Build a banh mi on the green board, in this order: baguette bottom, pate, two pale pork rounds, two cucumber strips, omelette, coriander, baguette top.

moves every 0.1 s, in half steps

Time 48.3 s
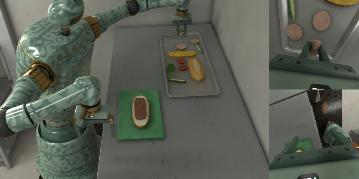C538 R453706452500600500400500505110e385668432 L556727671499600500400499498030e485682679

L488484474499500497500
L480478455
L472476437
L465478418
L459482405
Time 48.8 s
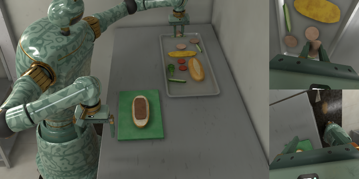C538 R453706452500600500400500505110e385668432 L550721655501600500400501498030e483681681

L455488396e505488496
L454492393
L454494393
L455498392
L455500392
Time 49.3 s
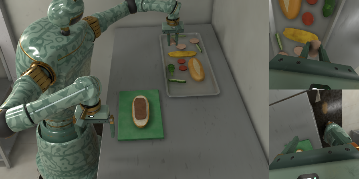C538 R453706452500600500400500505110e385668432 L538720628501600501400501498030e486679678

L452500392
L452498392
L454498393
L454498393
L454498393
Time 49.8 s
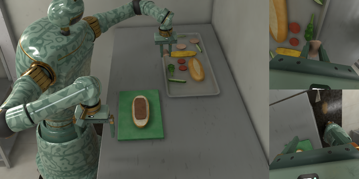C538 R453706452500600500400500505110e385668432 L526720600500600501400500498030e495676667

L454498393e539480435
L454498393e538476425
L454500393
L454498393
L456498394
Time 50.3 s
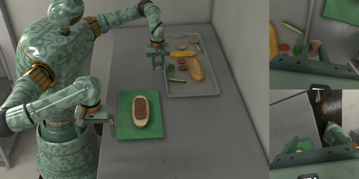C538 R453706452500600500400500505110e385668432 L514720573500600501400500498030e505671647

L456498394
L454500393
L453498395
L455498396
L456500394
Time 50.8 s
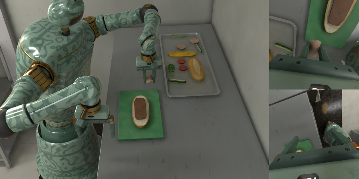C538 R453706452500600500400500505110e385668432 L502720546500600501400500498030e508666620

L456502394
L457502400
L463504413
L470506429e481512430
L478506447
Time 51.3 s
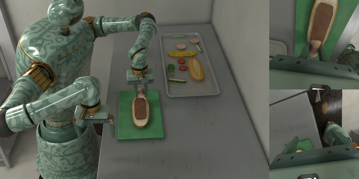C538 R453706452500600500400500505110e385668432 L493722523500600501400500498030e504666596

L487502464
L492500481498498499500
hold
hold
hold
